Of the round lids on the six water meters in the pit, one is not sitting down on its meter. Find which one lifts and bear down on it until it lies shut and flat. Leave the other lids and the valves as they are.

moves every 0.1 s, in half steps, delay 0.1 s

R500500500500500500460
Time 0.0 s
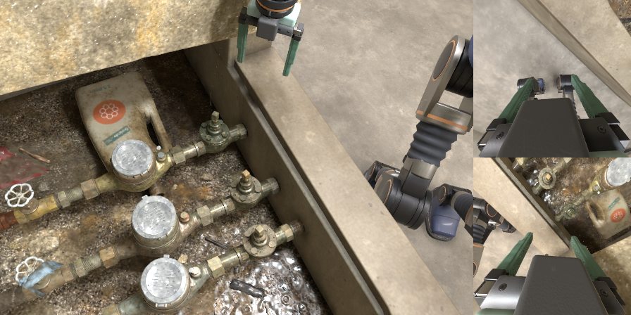C561 R523654387501600500405500530080e559547427 L633658305501600500405501530080e701604287

R485510475498500508460
R459524438495500520460
R444534415495500526460
R439534409493500528460
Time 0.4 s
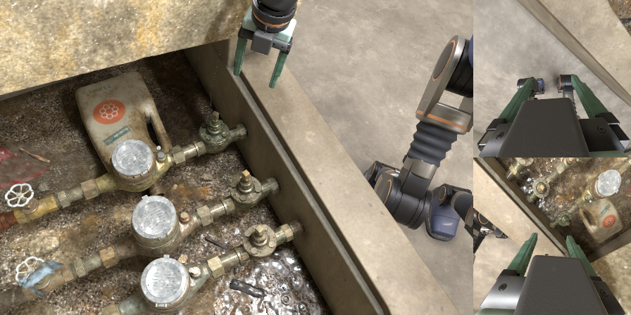C561 R518657379491600499405492530056e556549424 L633658305501600500405501530080e701604287

R439534407494500530460
R437534409493500528460
R437534411493500526467
R437534409493500526500
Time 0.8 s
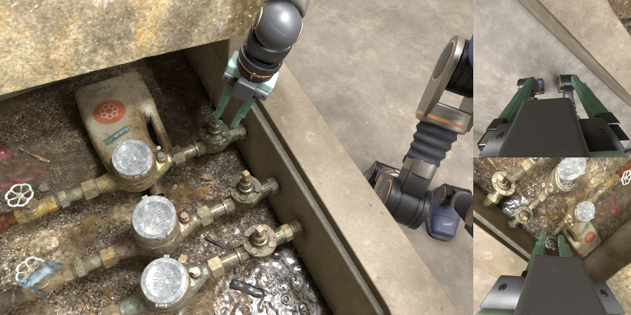C561 R504665359471596494408474530020e546561415 L633658305501600500405501530080e701604287

R439534411495502526500
R439534411495502524500
R439534411495500522500
R439532411497500522500
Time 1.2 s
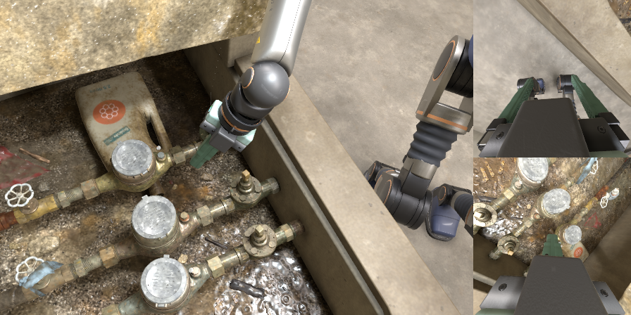C561 R491672341455589492414460533000e540584406 L633658305501600500405500530080e701604287

R494500504500500500500
hold
hold
hold
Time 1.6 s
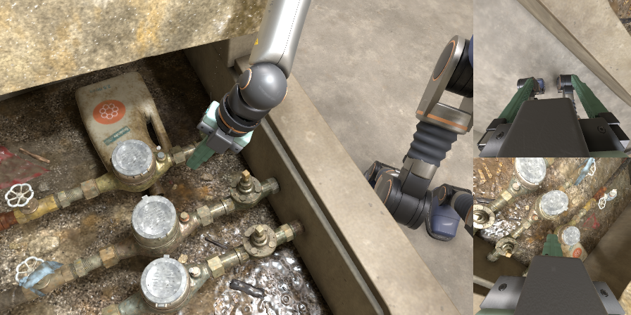C561 R491672341455589491414460533000e540585405 L633658305501600500405501530080e701604287

hold
hold
hold
R502502502
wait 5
Re498498500
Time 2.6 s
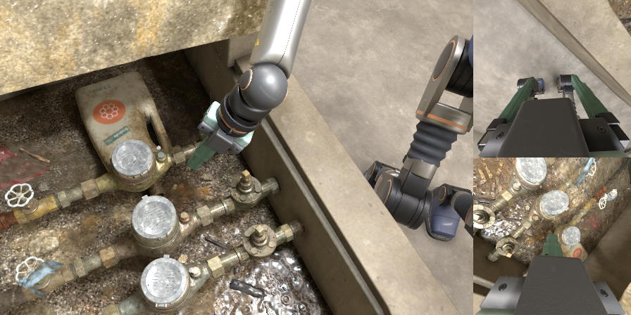C561 R492672341455589491414460533000e540585405 L633658305501600500405501530080e701604287

R500502502
Re498498500
Re498498500 L500500500
Re498498500
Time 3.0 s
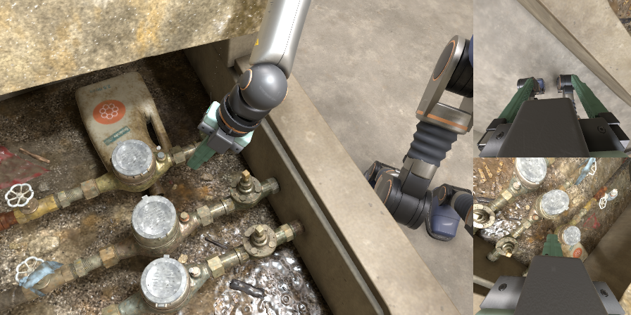C561 R492672341455589491414460532000e540584405 L633658305501600500405501530080e701604287

R500500502e498498500
Re498498500
Re498500500
Re498500500
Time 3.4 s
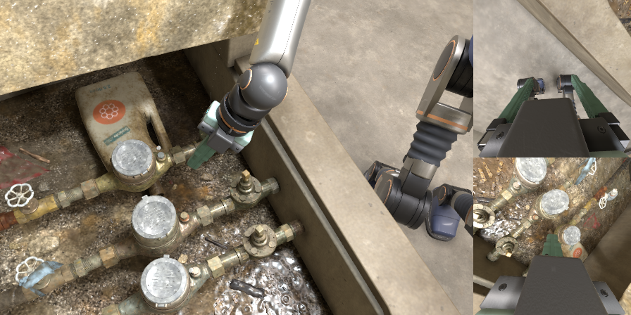C561 R492672341455589491414460532000e540584405 L633657305501600500405501530080e701604287

Re498500496
Re498500498
Re498500496
hold
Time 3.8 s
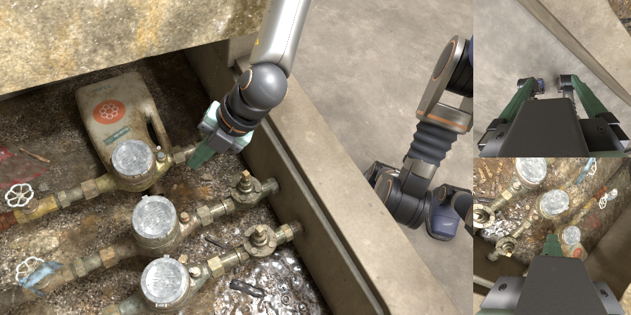C561 R492672341455589491414460532000e540584405 L633658305501600500405501530080e701604287

hold
hold
R500492500e500492500 L500492500e500492500
R500478500e500478500 L500478500e500478500
R500468500e500468498 L500468500e500468500
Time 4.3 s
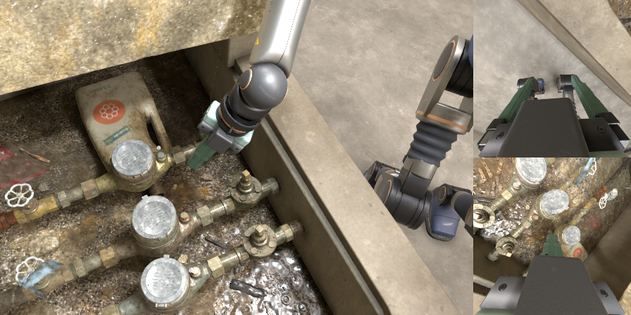C561 R492671341455589491414460532000e540583405 L633657305501600500405501530080e701603287

R500472500e500472498 L500472500e500470500
R500486500e500486498 L500486500
L500496500
hold
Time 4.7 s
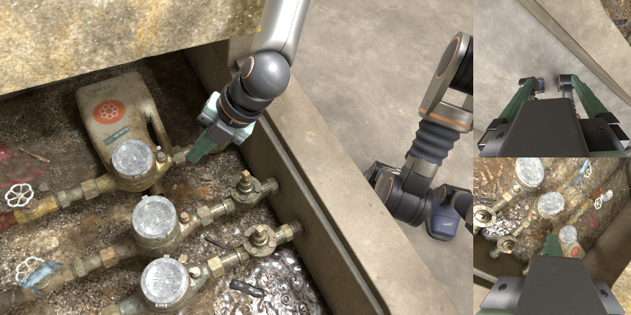C561 R492666341455589491414460532000e540578405 L633651305501600500405501530080e701597287

hold
hold
R483508473498500508500
R465520446497500516500
R456534432497500520500
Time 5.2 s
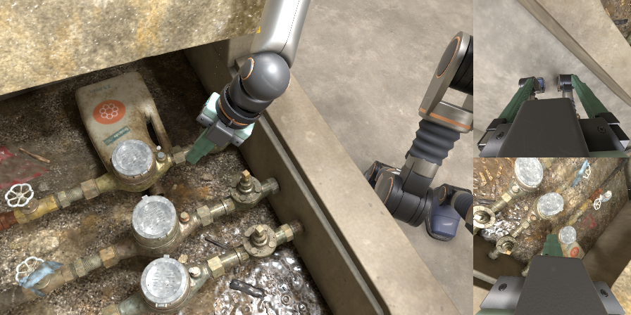C561 R490666339453588491415458533000e540579404 L633651305501600500405501530080e701598287

R454542432497502522500
R457552434495500522500
R463556442495500518500
R478536467499500510500
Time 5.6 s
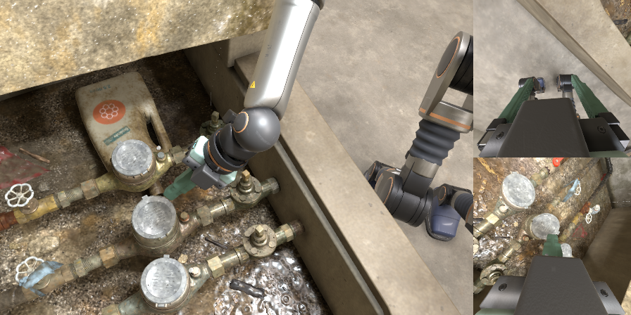C561 R481676325441580489422447534000e541593389 L633651305501600500405501530080e701598287

hold
hold
hold
R488522503
